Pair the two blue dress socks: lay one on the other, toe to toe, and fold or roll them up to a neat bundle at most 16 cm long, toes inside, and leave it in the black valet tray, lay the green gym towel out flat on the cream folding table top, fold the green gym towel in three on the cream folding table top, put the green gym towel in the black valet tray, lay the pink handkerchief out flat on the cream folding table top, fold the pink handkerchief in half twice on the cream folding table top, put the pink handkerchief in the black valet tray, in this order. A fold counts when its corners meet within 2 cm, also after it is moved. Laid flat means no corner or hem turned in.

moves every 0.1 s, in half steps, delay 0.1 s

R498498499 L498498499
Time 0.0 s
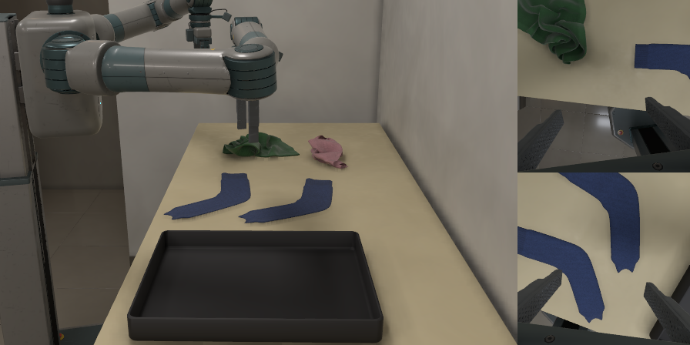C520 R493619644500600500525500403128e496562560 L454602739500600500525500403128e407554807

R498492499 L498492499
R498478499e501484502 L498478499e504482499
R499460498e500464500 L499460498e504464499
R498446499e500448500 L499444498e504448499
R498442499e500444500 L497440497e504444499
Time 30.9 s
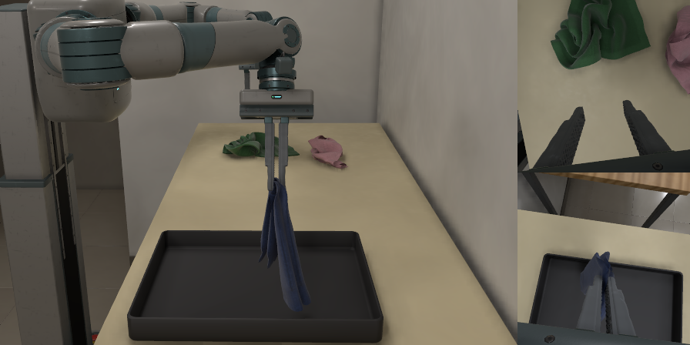C520 R509606504499593463400500502007e441541478 L500623739500600500600500506060e437556797

hold
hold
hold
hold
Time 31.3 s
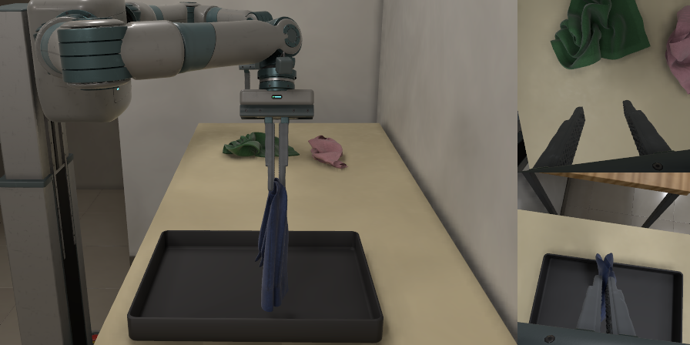C520 R509606504499593463400500502007e441541478 L500623739500600500600500506060e437556797

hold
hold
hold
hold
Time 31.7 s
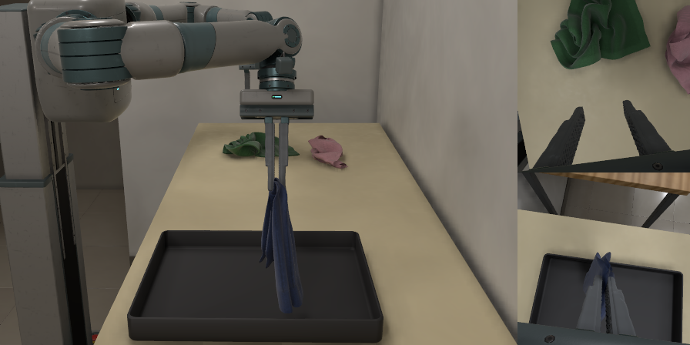C520 R510606504499593463400500502007e441541478 L500623739500600500600500506060e437556797

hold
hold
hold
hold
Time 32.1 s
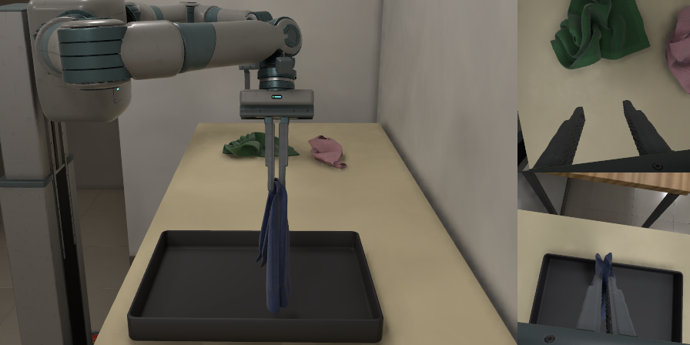C520 R509606504499593463400500502007e441541478 L500623739500600500600500506060e437556797

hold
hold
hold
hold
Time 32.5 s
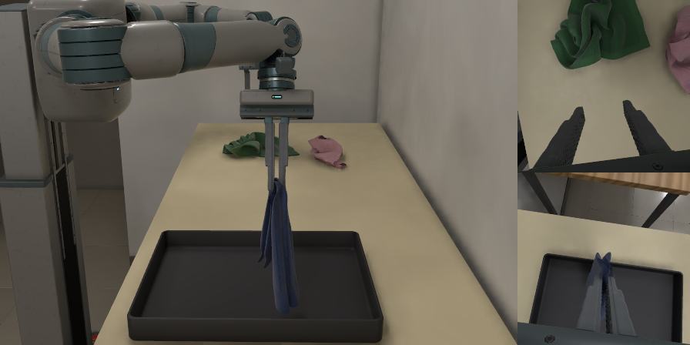C520 R509606504499593463400500502007e441541478 L500623739500600500600500506060e437556797

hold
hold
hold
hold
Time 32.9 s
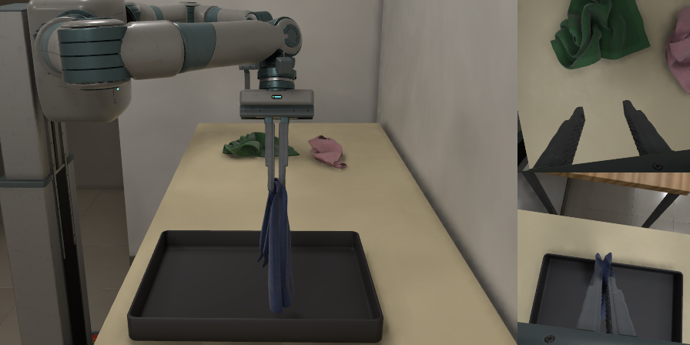C520 R509606504499593463400500502007e441541478 L500623739500600500600500506060e437556797

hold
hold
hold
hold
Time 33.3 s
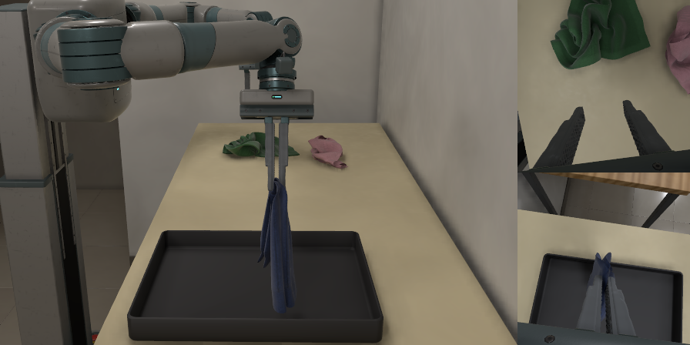C520 R509606504499593463400500502007e441541478 L500623739500600500600500506060e437556797

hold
R498504501
R498514501
R500532500
R504548501
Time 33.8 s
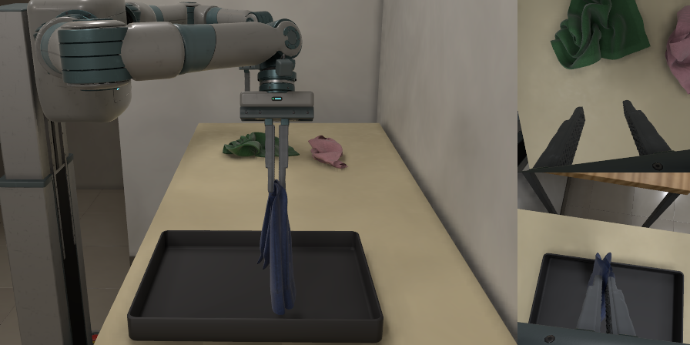C520 R510608504499593463400500502007e441542478 L500623739500600500600500506060e437556797

R508564500
R513572500499500502500
R523576500500500506500
R537574500500502508500
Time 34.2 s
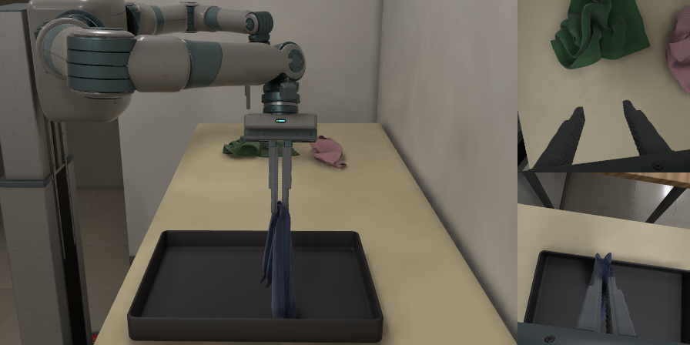C520 R512620504498593462400498502007e445546480 L500623739500600500600500506060e437556797

R554572501500504513500
R565572500501504516500e592520552
R571570500500504521500e602522564
R575570499502504520500e604526572
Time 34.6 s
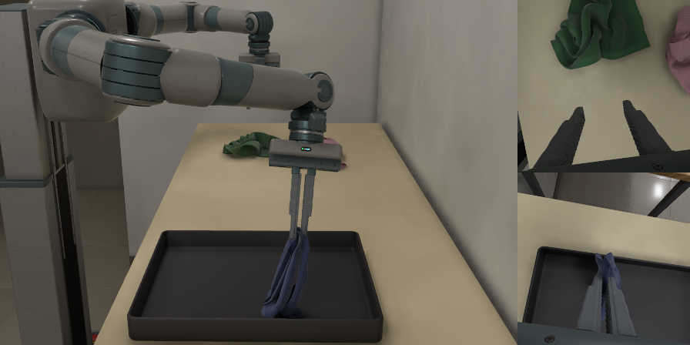C520 R522632504488592463401488505007e459549487 L500623739500600500600500506060e437555797

R575570499499504519500
R575568499501502516500
R566562499500502513500
R558554498499500502500
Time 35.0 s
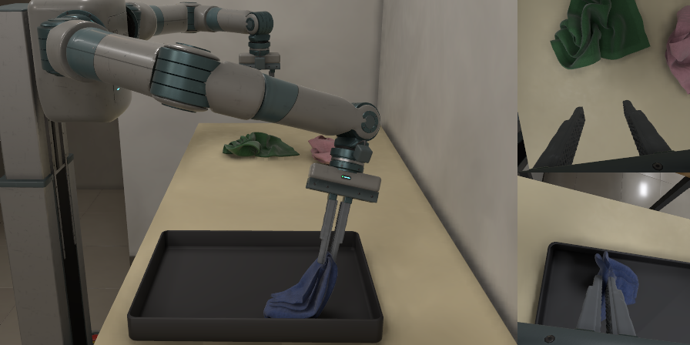C520 R535645503476590464403477507007e475556501 L500623740500600500600500506060e437556797

R535538498499496484500
R512522497500492463500
R484506496501488446500
R468498497500488435500
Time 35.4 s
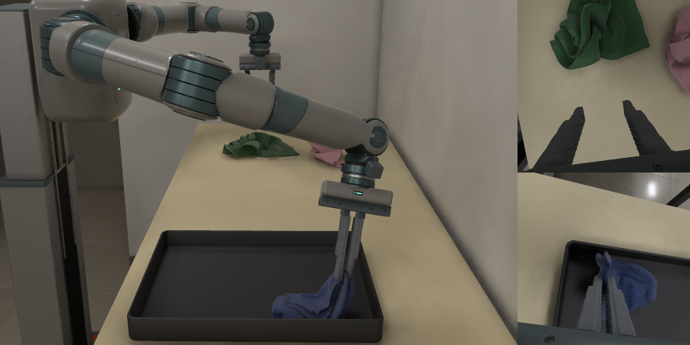C520 R539650503492592462400492504007e471557497 L500624740500600500600500506060e437556797

R452498501501488433500
R442502502506488434500
R433512505507488440500
R430518504509488445500
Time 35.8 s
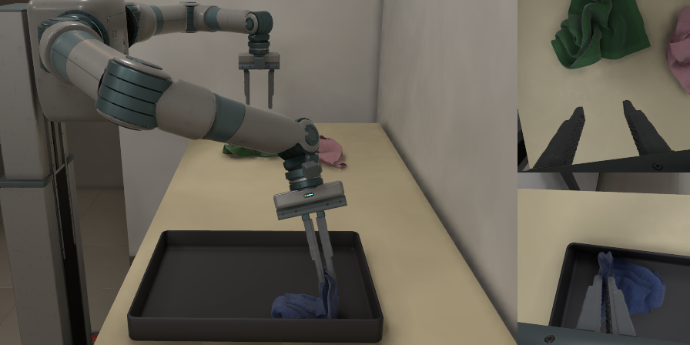C520 R532650503526590464404527497007e453557484 L500623739500600500600500506060e437556797

R433528505509490454500
R438534503510490462500
R449540504510492470500
R457542502510492476500
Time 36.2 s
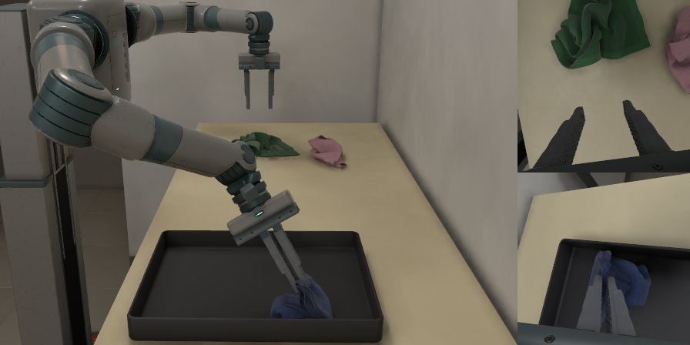C520 R520656503552580471415553494007e428561474 L500623739500600500600500506060e437556797

R468536505508494483500
R478526504505496488500e467524495
R486514502504498493500e468530497
R489508497e470530498
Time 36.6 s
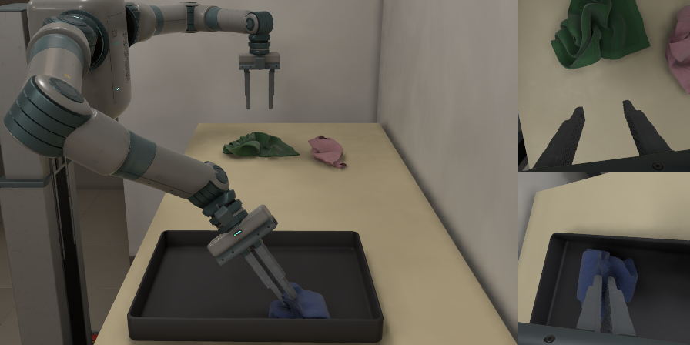C520 R516661504559577476420560494007e423563473 L500623739500600500600500506060e437556797

hold
hold
hold
hold
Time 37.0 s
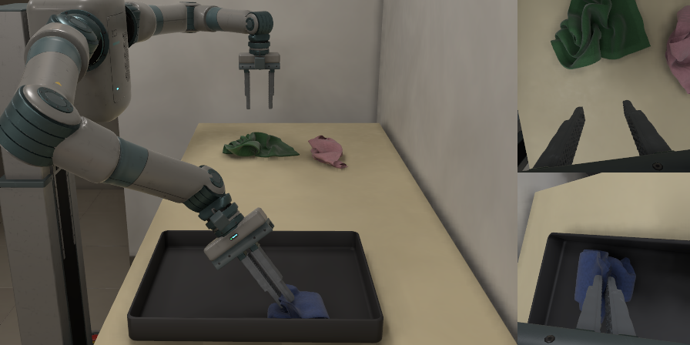C520 R515662504560576476421561494007e419567472 L500623739500600500600500506060e437556797

R500498500499500498521
hold
R498498501
hold
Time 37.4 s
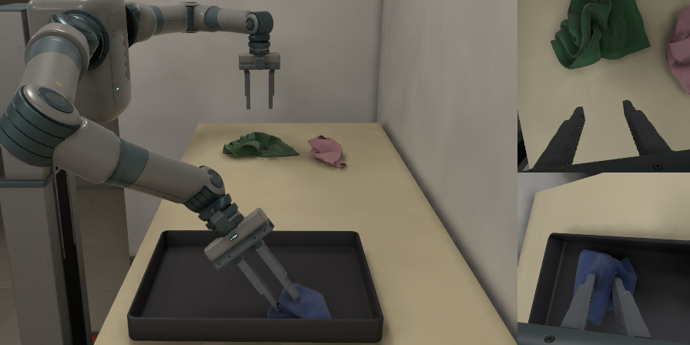C520 R515662504561576476421561494028e419567472 L500623739500600500600500506060e437556797

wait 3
R496494501
R492490502
R487482506
R481474507501500502500
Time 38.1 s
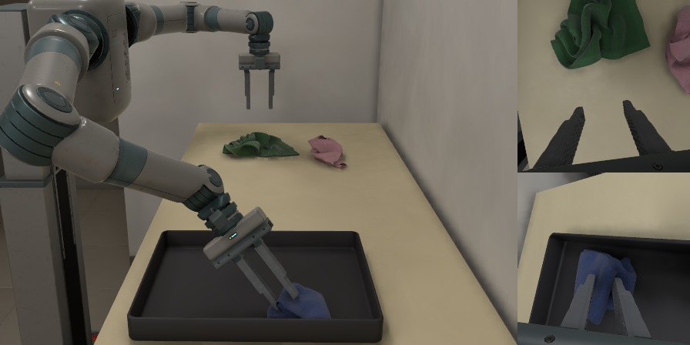C520 R514661504561576476421561494028e418566472 L500623739500600500600500506060e437556797

R478464511501500504500
R481454512503500512500
R494440514509500522500
R508430514513500536500
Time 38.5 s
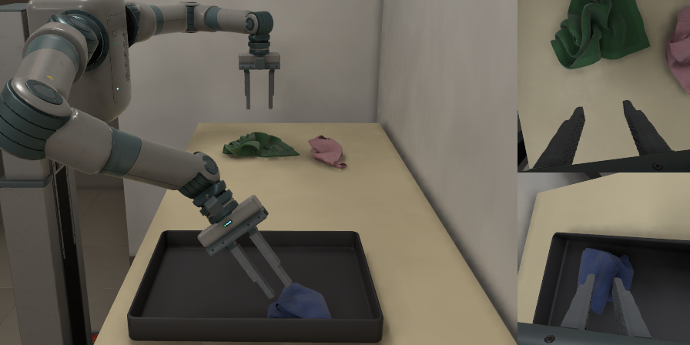C520 R512654506556580477418557495028e416563471 L500623739500600500600500506060e437556797

R524424518518500547500
R533422520522500554500
R537420520525500557500
R539418520525500557500
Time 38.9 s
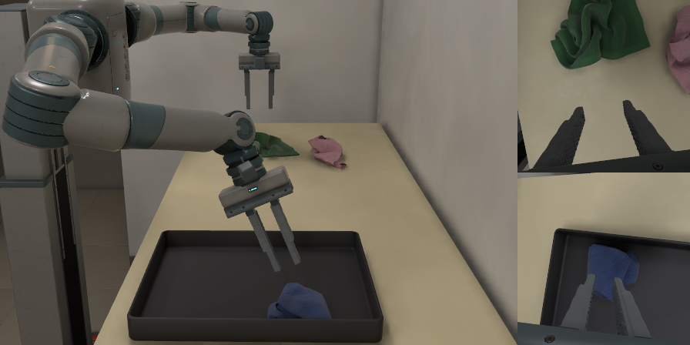C520 R517641508531594487405531500028e425560473 L500623739500600500600500506060e437556797

R535422521522500556500
R528436517517500545500
R517456514513500530500e570488527
R506476507506500515500
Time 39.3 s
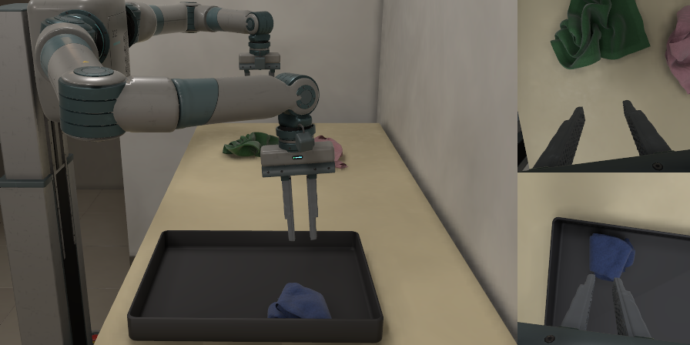C520 R522631511505600498400505502028e439560477 L500623739500600500600500506060e437556797

hold
hold
hold
hold
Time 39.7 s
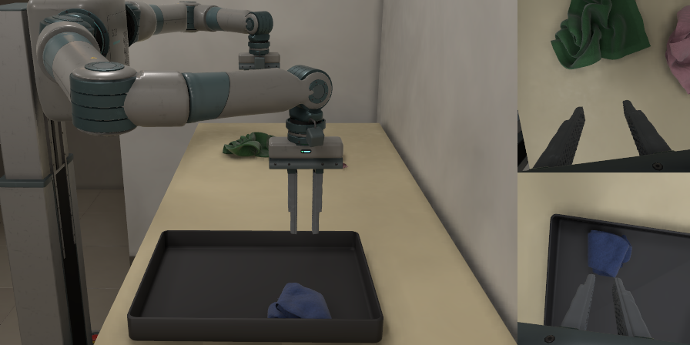C520 R523629511501600500400501502028e443558479 L500623739500600500600500506060e437556797

hold
R501500512500496500508 L503500497500502500476
R505500526500492500500 L508500493500506500500
R513502552500484500500 L521504486500512500500
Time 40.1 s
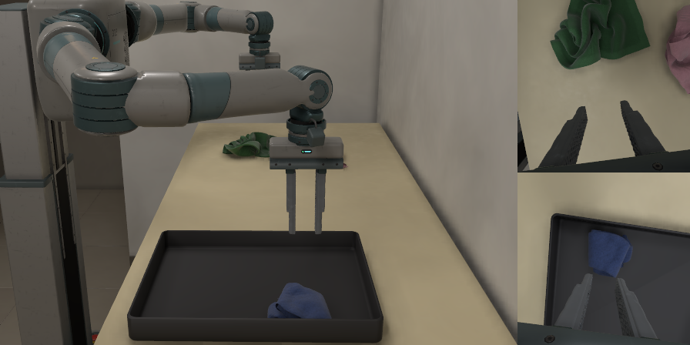C520 R523629513501600500400501500036e444558480 L500623739500600500600500505036e438556797

R522504575500478500500 L534508480500518500500
R531506599500470500500 L547512474500524500500
R536508617500466500500 L554512470500528500500
R537508627500462500500 L555514467499530498500
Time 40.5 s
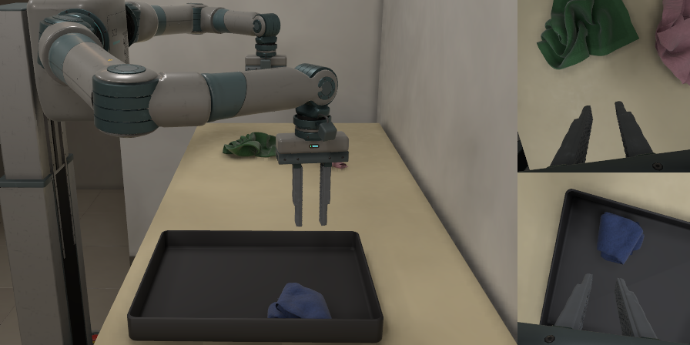C520 R528630527500600500401500485036e454560485 L508625735499600500600501493036e446557794

R535508629500462500500e589512562 L556514465499530498500
R535508629500462500500e588508566 L556514465499530498500
R537508629500462500500 L556514465500530500500
R539508628500460500500 L558512464500530500500
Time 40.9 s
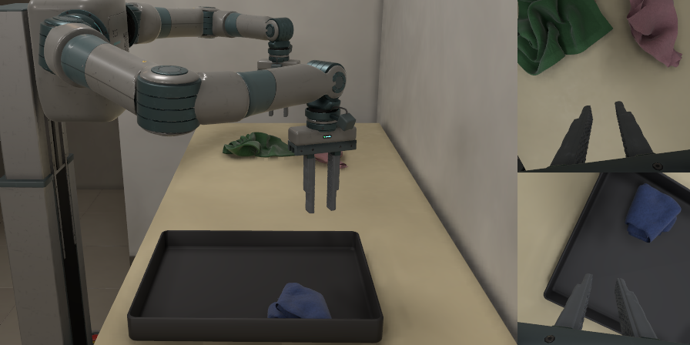C520 R535632550500600499407500463036e469562496 L518628729500600500597500475036e456560788

R539508628500460500500 L558514464500530500500
R537508629500462500500 L558514464499530498500
R535508629502462499500 L556514465499530498500
R537508629502462499500 L556512465499530498500e554502457
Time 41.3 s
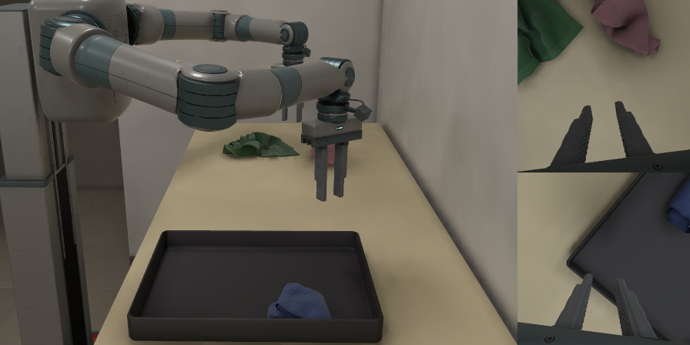C520 R541634569500600499416499445036e479564506 L527630724499600500592501460036e463562783

R537508629502460499500 L556512465499532498500e557502452
R537508629500462500500 L558512464501532498500
R537508629500462500500 L558512464499530498500
R537508629500462500500 L558514464499530498500
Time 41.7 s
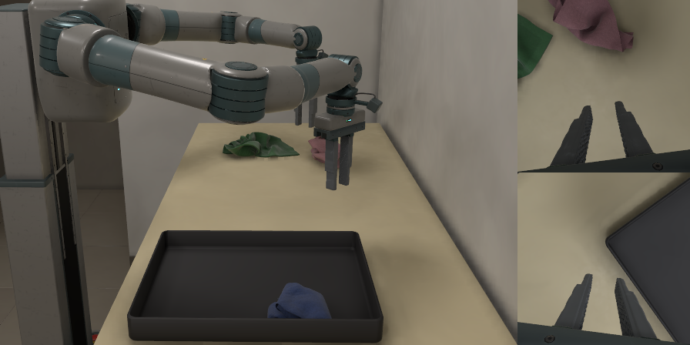C520 R548636594499600499433499426036e494565529 L538633717500600500581500442036e474563774

R537508627501460498500 L556514465499530498500
R537508627501460498500 L558512462501530498500
R537508627501462498500 L558512462502530499500
R537508627502462499500 L558512462500530500500
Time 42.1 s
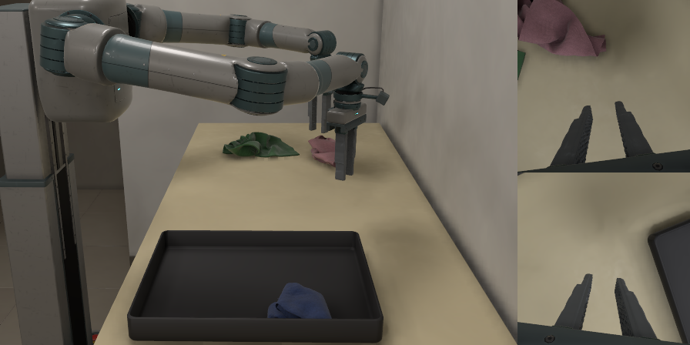C520 R554637613499600499450499413036e500566544 L547636712500600500571500430036e480564768

R536508625502462499500 L556512465500530500500
R534506617501464498500 L551512468499528498500
R530504602501470498500 L545510470501524498500
R522502575499478498500 L533506476501518498500
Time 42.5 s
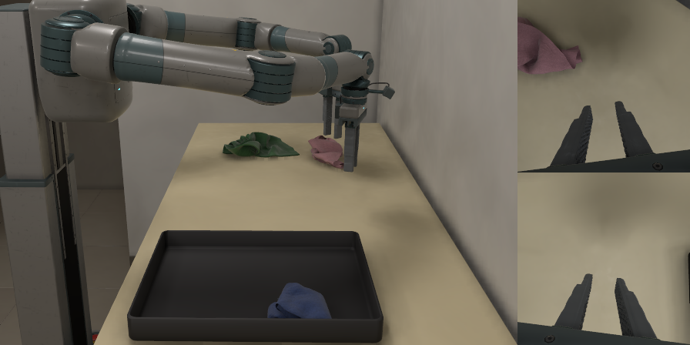C520 R561639636499600500472500404036e505566572 L558639706499600500557500418036e489566756

R514500548499484498500 L522502481499512498500
R507500525 L510500491
L503498495
hold
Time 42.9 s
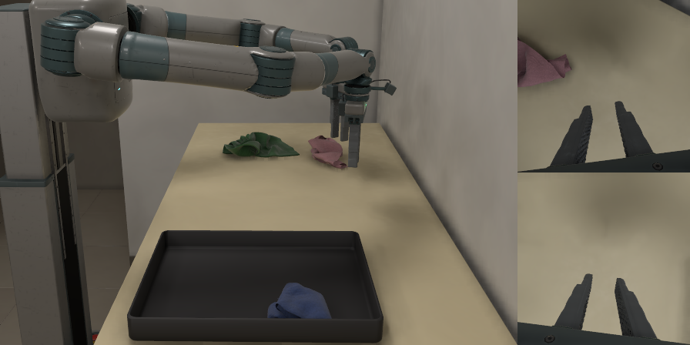C520 R563639643499600499479499402036e505566580 L561639704500600500552500415036e491566753

hold
R497498497
hold
B500502503
B502507514
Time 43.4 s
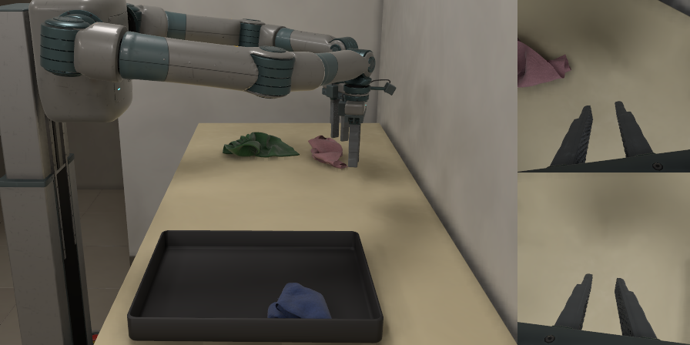C520 R563640643500600499479499402036e505566581 L561639704500600500552500415036e490566754

B504516529
L497500505500500500500 B506524544
B507532556
B508537566
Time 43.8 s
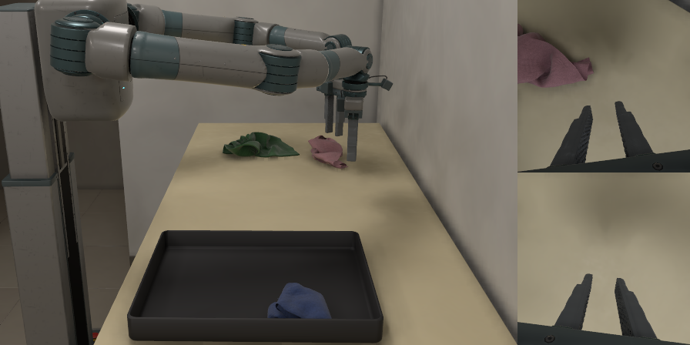C520 R564640666500600500488500401036e513566604 L556639727500600500560500420036e479566774

L497498503 B508541573
B508542576
B508541576
B508539572
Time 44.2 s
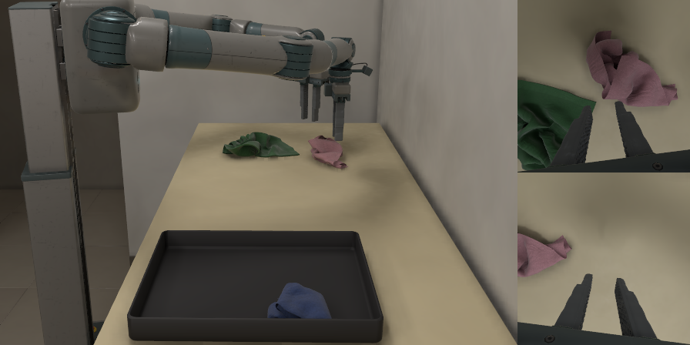C520 R557640721500600499509499400036e520566650 L536639779500600500575500434036e450566808

B507535564
B506529554
B505522541
B504514526
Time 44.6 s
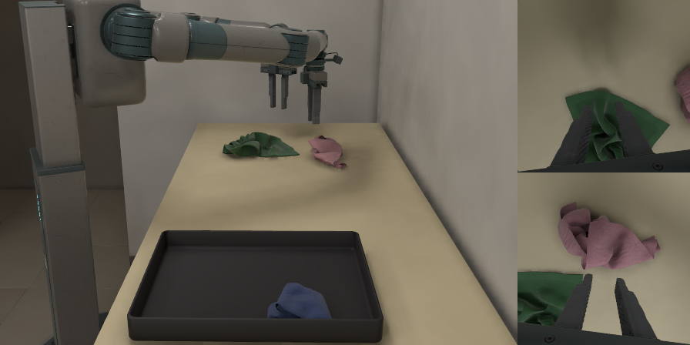C520 R542640764500600499526499403036e519566684 L512640817500600499586499448036e425566829

B502506511
hold
hold
hold
